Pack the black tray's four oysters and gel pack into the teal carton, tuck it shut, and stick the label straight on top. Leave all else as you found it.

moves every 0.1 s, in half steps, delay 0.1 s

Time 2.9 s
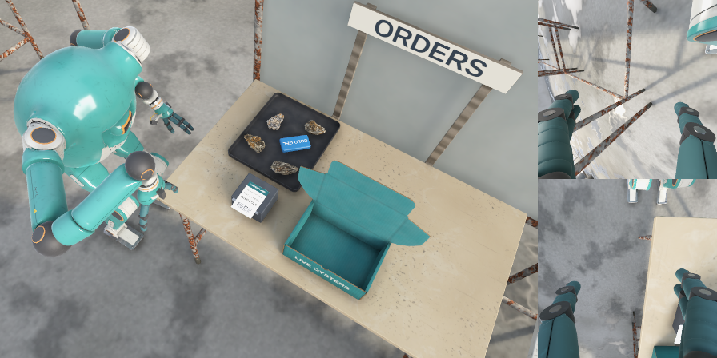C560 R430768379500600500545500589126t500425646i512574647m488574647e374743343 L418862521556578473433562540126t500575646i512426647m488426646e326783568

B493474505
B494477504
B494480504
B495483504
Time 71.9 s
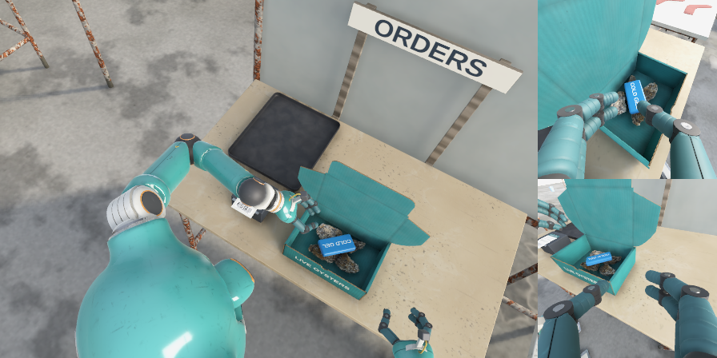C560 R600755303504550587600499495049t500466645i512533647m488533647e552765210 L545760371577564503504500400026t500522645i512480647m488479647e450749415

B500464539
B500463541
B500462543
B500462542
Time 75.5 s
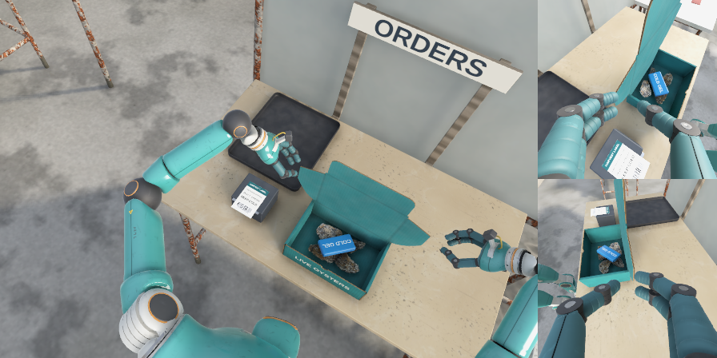C560 R632738345442567546562500578021t500480645i512519646m488519646e623726261 L529738403567574494493497400026t500522645i512479647m488479647e432724367

R495508522496494496500 L500504540502554490500
R493510514 L509510528502544492500
R496508506500500500500 L513516515502528496500
L514516503502512498500
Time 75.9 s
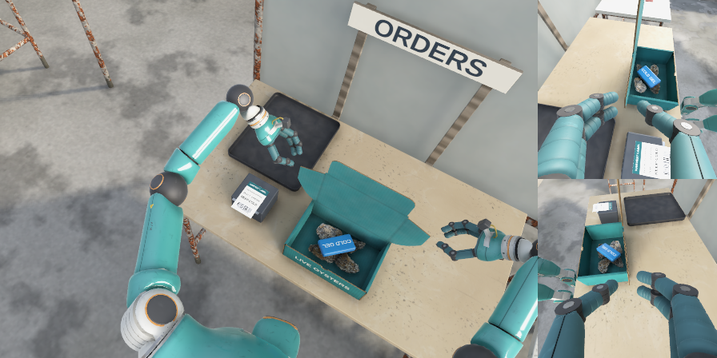C560 R631740349442570542559500581025t500478645i512521646m488521646e619719269 L530739410565569468456500410026t500522645i512479647m488479647e451720370

L510512498502504500500
hold
L500502500
hold
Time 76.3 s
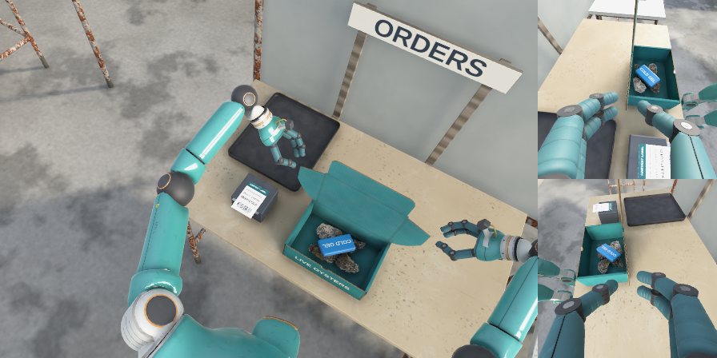C560 R631740349442570542559500581025t500478645i512521646m488521646e619719269 L531741410564569467455500411026t500522645i512479647m488479647e453721370

hold
R498504502 L504502498
R492510506t500501500 L508510496t500499500i500501500m500501500
R484520511t500505500i500495500m500495500 L516520493t500495500i500505500m500505500
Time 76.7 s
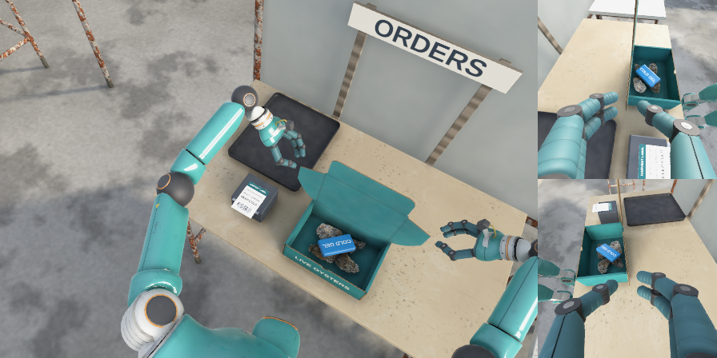C560 R631740349442570542559500581025t500478645i512521646m488521646e619720269 L532741409564569468455500411026t500522645i512480647m488479647e453721370

R477530517 L527528487498498500500
R475532519t500505500 L531532485t500495500i500505500m500506500
R475532519t500505500i500495500m500495500 L529530485t500495500i500505500m500506500
R479524515t500505500i500495500m500495500 L522524489t500495500i500505500m500506500
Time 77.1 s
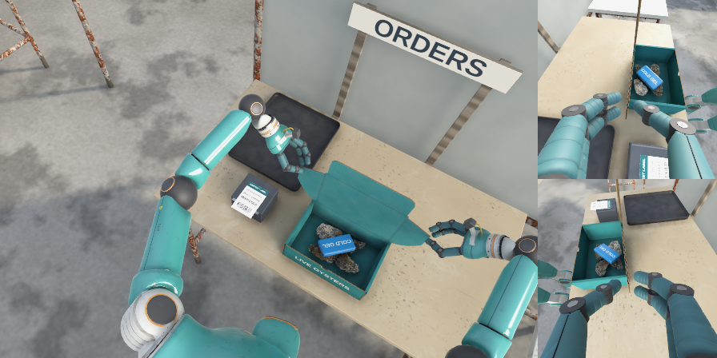C560 R626746353442570542559500581015t500484645i512516646m488516646e618725269 L537748407564569468456500410015t500517645i512484647m488484647e454725369

R486516509t500505500 L514516493t500495500i500505500m500506500
R494508504t500505500i500495500m500495500 L506508496t500495500i500505500m500506500
R498504502t500505500i500495500m500495500 Lt500495500i500505500m500506500
Rt500505500i500495500m500495500 Lt500495500i500505500m500506500
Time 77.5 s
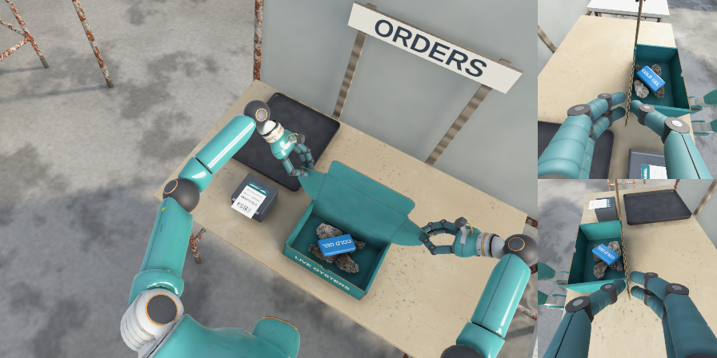C560 R623749355442570542559500581004t500490645i512511647m488511647e617728270 L540751405565569468456500410004t500511646i512490647m488491647e456727369

Rt500505500i500495500m500495500 Lt500500499i500505500m500501500
R498500498500506500500t500501500i500499500m500499500 L500500498500496500500t500497498i500502499m500504498
R496500496500514500500t500504497i500497498m500497498 L498502492500488500500t500494497i500503498m500506497
R490502490500528500500t500507496i500495497m500494497 L495502486500472500500t500490496i500504497m500507496
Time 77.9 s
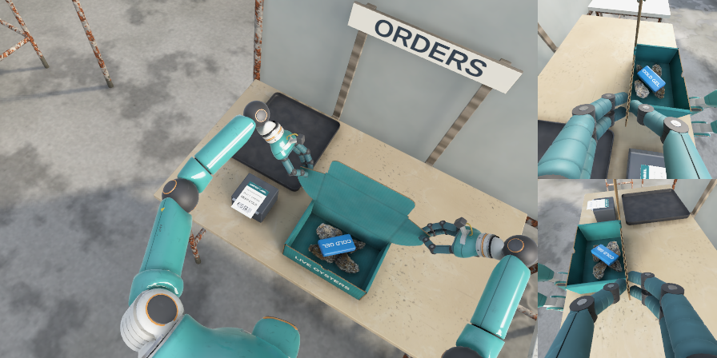C560 R623749355443570544561500579000t500491646i512508647m488509647e617729269 L540751405565569469458500409000t500510645i512493647m488493647e455727369

R485502485500542500500t500509495i500494497m500492496 L493500480500458500500
R477502479502550500500t500508496i500495498 L491500472500448498500m500508496
R471502477504558502500 L493502466500442496500t500493497m500510496e411514483
R465502479506564504500t500507497 L496502458498438494500e421506483
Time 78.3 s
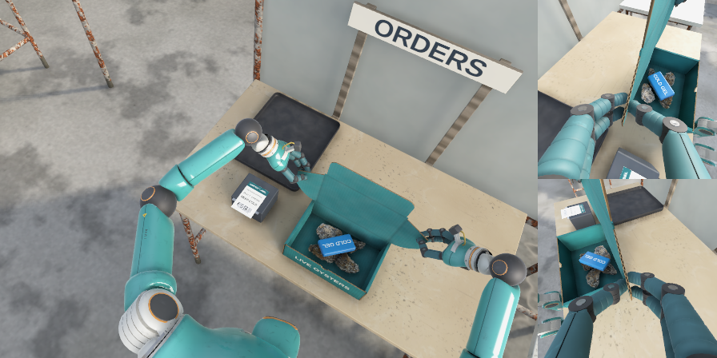C560 R620750351461569560583499555000t500493645i512507646m488510647e620741256 L538751401572569493490501401000t500508645i512494646m488491647e440733367

R459502482510564504500m500490496 L502502452498438490500e443508484
R454502488514560505500 L510504450501440486500e467518485
R450502494518558503500 L516504451505442482500e495534486
R450504500522556501500 L520506455509446480500
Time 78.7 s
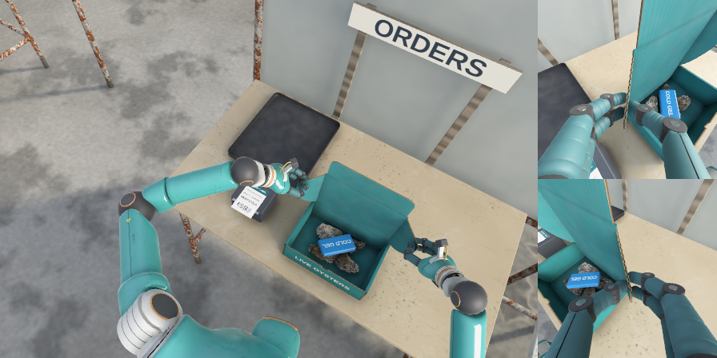C560 R613750347491563577599499512000t500493644i512508646m488510646e619754241 L539751393572563527535501406000t500508644i512492646m488492647e427735363

R450504506526550501500 L526506459511452478500i500507498
R452504510528540499500 L527506461513458476500
R454506512528532495500i500493497m500493498 L529508463515466477500i500509496m500507497
R458510506526524493500 L525512463517476479500
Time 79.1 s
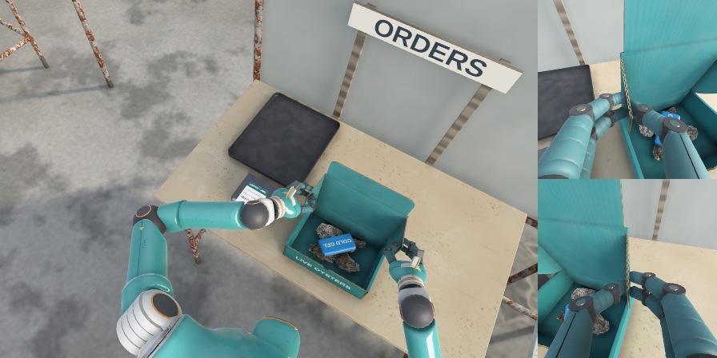C560 R603750348519548586598500478000t500493645i512509647m488508646e610766240 L543751384567548556564501423000t500508645i512490647m488494646e433748359

R460516495524514493500 L511520460517486481500m500505499
R463526483524506493500i500491496m500495498 L500530458517492483500e494558456
R465536471522502493500 L488540456515498483500e472554451
R471544463520500493500 L482550453515502485500i500510496m500505498e456560436
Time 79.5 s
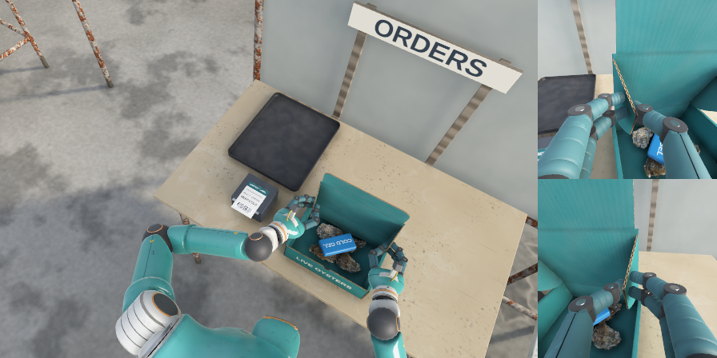C560 R595754345530530591595501469000t500492645i512510647m488507646e597778236 L544755377567530568572500430001t500509646i512489647m488494646e438762351

R473552463520496493500 L480558457515504487500e453570414
R477554467518494493500 L481560463512506488500e453562408
R483552471514494495500i500492497m500496499 L483560471510506490500e455548414
R491546478510492496500 L485554479506508494500e459534426
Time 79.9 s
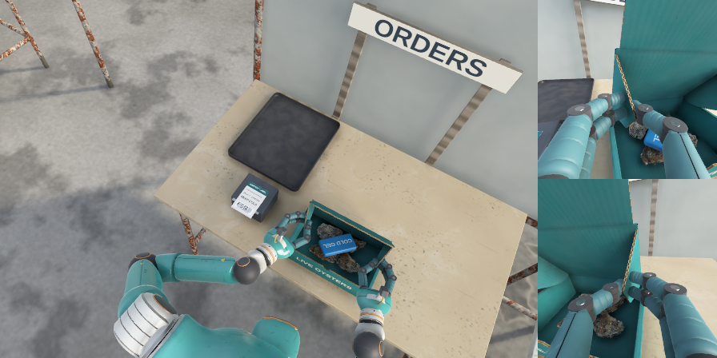C560 R590765337529516594596501471000t500492646i512509646m488507646e586786217 L539765368571515569570499428001t500509646i512489647m488493647e428775335

R499534482506490496500 L484542489504510498500e462516449
R505524484504490496500 L486532497502510498500e465504467
R504514490502492498500 L490520502502508500500e475500481
R504508496500494500500 L492516502500506502500e484500487
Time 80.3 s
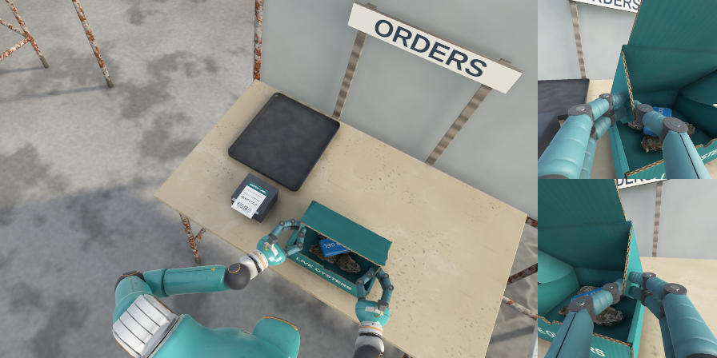C560 R590771333523511597597500477000t500492646i512509646m488508646e584786206 L536771366575510565565499424000t500509646i512491646m488493647e420780323

R502504498
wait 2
Rt500507497i500494499
Rt500503498i500498499m500498499
Rt500499500i500501500m500501500
Rt500498500i500502500m500502500
Rt500497500i500503500m500503500
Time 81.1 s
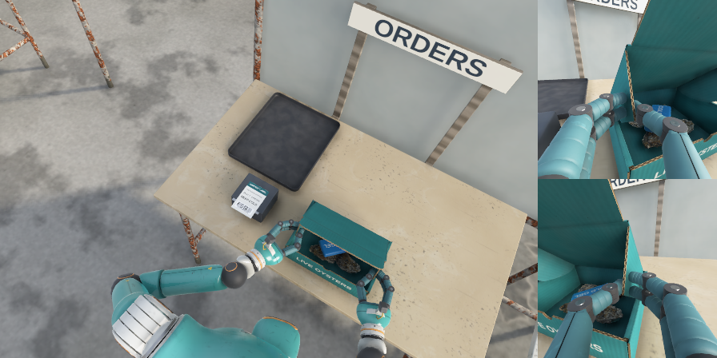C560 R591772333521511597598500479002t500490646i512509646m488509647e585785204 L535772366577510563564499423000t500509646i512492646m488493647e418780321

Rt500496500i500504500m500504500
Rt500489500i500512500m500511500
Rt500482500i500522500m500521499
Rt500476500i500528500m500527499
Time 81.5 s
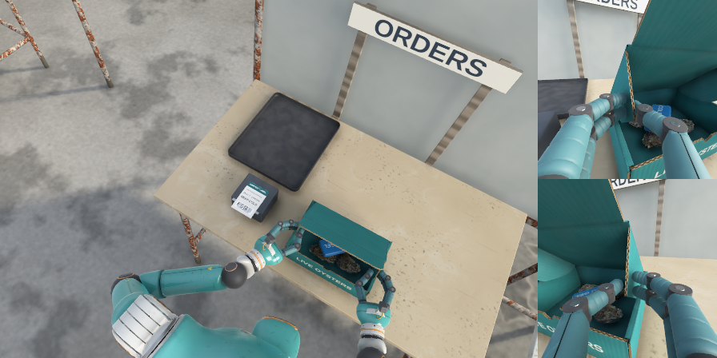C560 R590771333521511597598500479016t500483646i512517646m488516647e585785204 L535772366577510563564500423000t500509646i512492646m488493647e418780321

R502500500t500479500i500520501m500521500
Ri500510500m500511500
hold
hold
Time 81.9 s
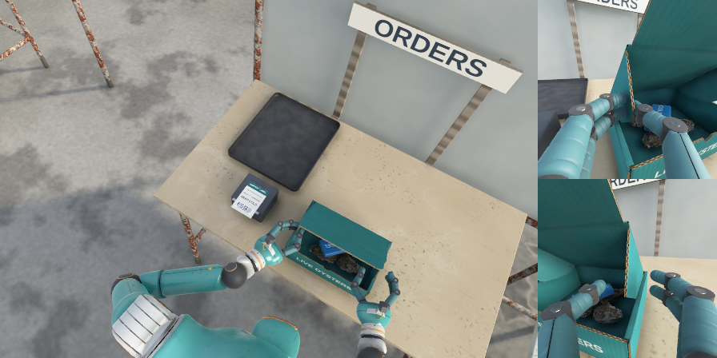C560 R591771333521511597598500479061t500461646i512539647m488539646e586785204 L535772366577510563564500423000t500509646i512492646m488493647e418780321

R498498496
R496496490 Lt500491496i500506498
R495496476500498498500
R497496462498494496500
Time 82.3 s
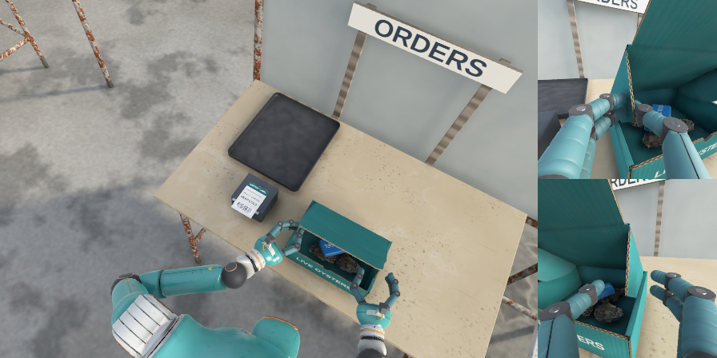C560 R590771331521511597598500479063t500459646i512539646m488539646e585785203 L535772366577510563564500423000t500509645i512492646m488493647e418780321

R516502451494484490500
R538512447491476484500e597406428
R557508464485474483500e622380453
R572496491478480489500e624368493
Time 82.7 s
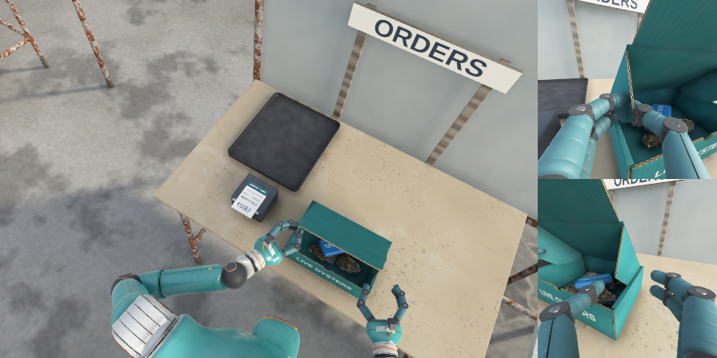C560 R597772321507516598599489495063t500459646i512539646m488539646e603767189 L535772366577510563564500423000t500509645i512492646m488493647e418780321

R573470527472498503500e614380542 L502504502
R568444555467514513500e599394586
R561432570463524519500e580410613
R559426576463528519500e561420626
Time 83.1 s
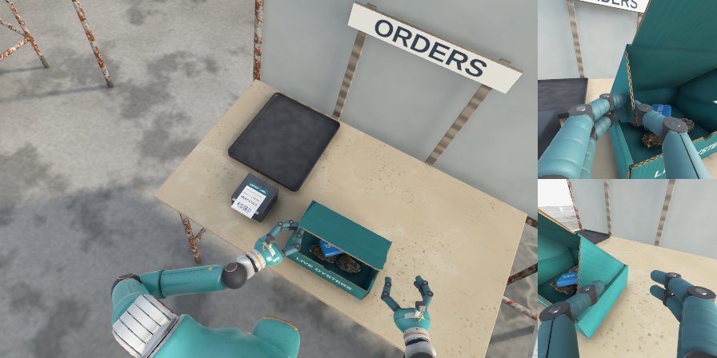C560 R612762331511538592599494490063t500459646i512539646m488539646e624744205 L535772366577511563564500423000t500509645i512492646m488493647e418780321

R539428572467520517500
R516436565473506513500
R480442551484482507500
R446454540492458502500
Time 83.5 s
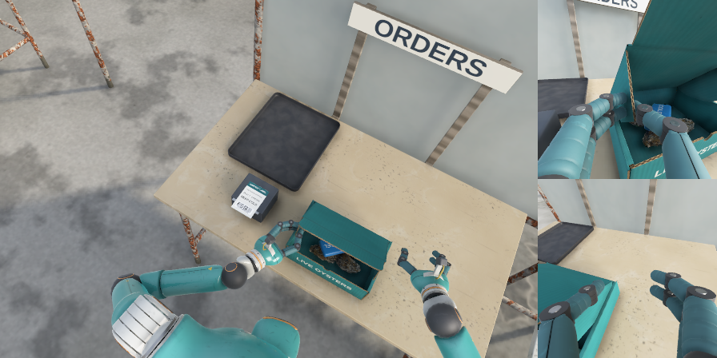C560 R615748344511556582599501487063t500459646i512539646m488539646e631731226 L535772366577511563564500423000t500509645i512492646m488493647e418780321

R425464531498444496500
R413468529502438494500
R409468527504434494500
R407468527504432494500
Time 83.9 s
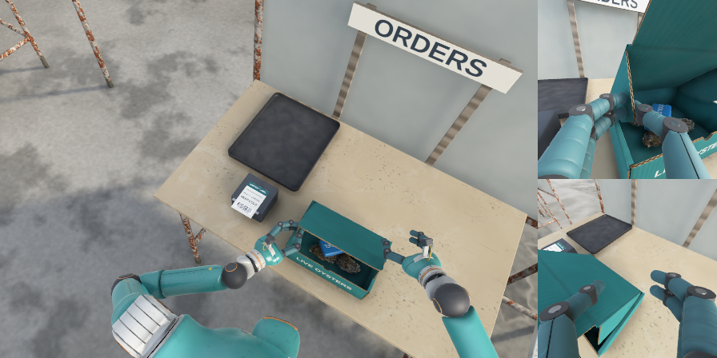C560 R599742350481557580597497524063t500459646i512539646m488539646e631727232 L535772366577511563564500423000t500509645i512492646m488493647e418780321

R407470527504432494500
R407470529502434494500
R409472529504438494500
R411476531504442496500
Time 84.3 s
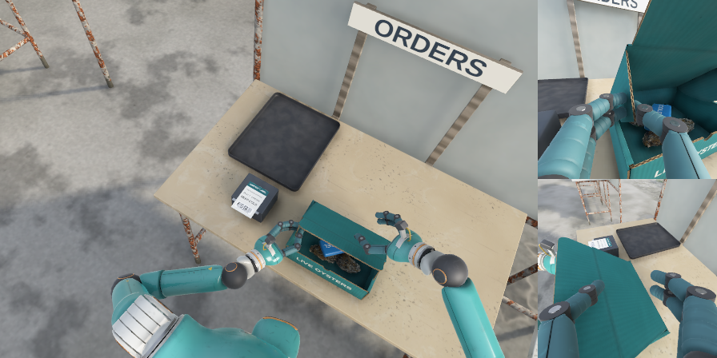C560 R578735355448557564574492567063t500459646i512539646m488539646e628727247 L535772366577511563564500423000t500509645i512492646m488493647e418780321

R417488531502456496500
R427498531502472496500
R447506526502486498500
R467508521500496500500
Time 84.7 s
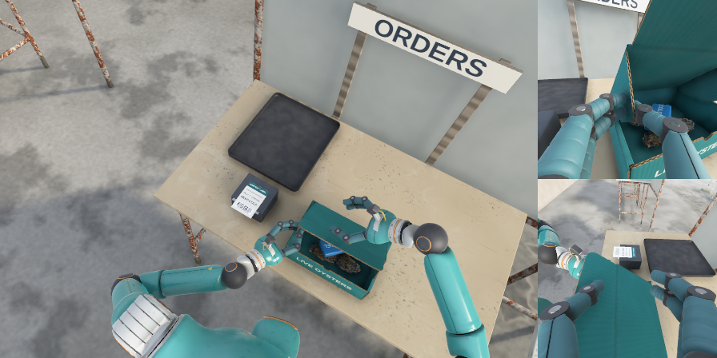C560 R560733361433557548551489585063t500459646i512539646m488539646e620727265 L535772366577511563564500423000t500509645i512492646m488493647e418780321

R484506511
hold
hold
hold
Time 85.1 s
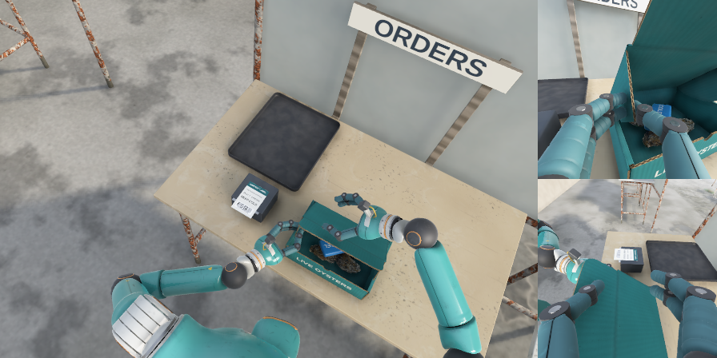C560 R557734363433557547551489585063t500459646i512539646m488539646e618727269 L535772366577511563564500423000t500509645i512492646m488493647e418780321

hold
R498504496
R494510490 Lt500486493i500509497m500510496
R491520482 Lt500483491i500511496m500513495
R489528476 Lt500482490m500513494
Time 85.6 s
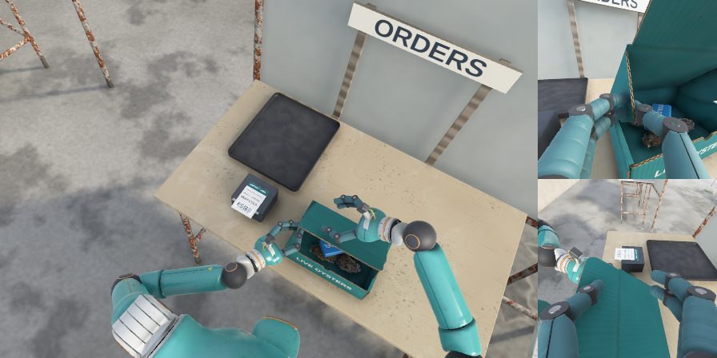C560 R556735362433557548551489585063t500459646i512539646m488539646e618728268 L535772366577511563564500423000t500509645i512492646m488493647e418780321

R487536475e509518476
R489544480e507520476 Li500511496
R493548484e503526480
R494552490502498498500e499528484
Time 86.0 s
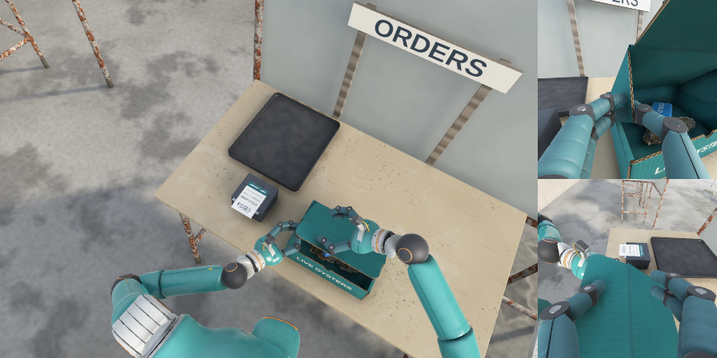C560 R554743357433557548551489585061t500461646i512539646m488539646e620732264 L535773366576511564564500423000t500509645i512492646m488493647e418780321

R496552496508498494500
R500544500514500491500t500499500
R500536502518500489500
R500526502519500487500
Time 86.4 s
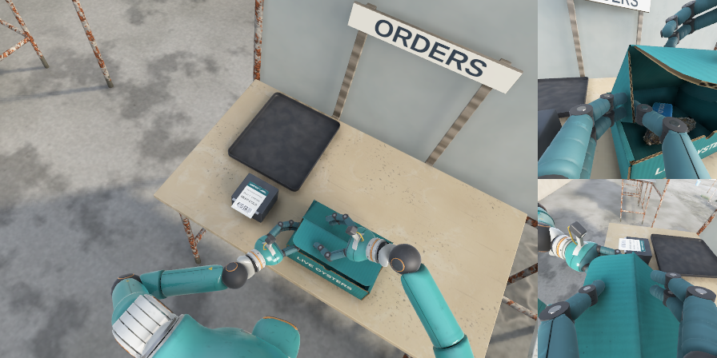C560 R553752356435556552550479584062t500460645i512539646m488539646e620738259 L535773367576511564564500423000t500508645i512492646m488493647e418780321

R500518502514500491500t500498500
R500512500508500494500 Lt500487493i500508497m500510495
Lt500495498i500503499m500504499
Lt500501500i500499500m500499500
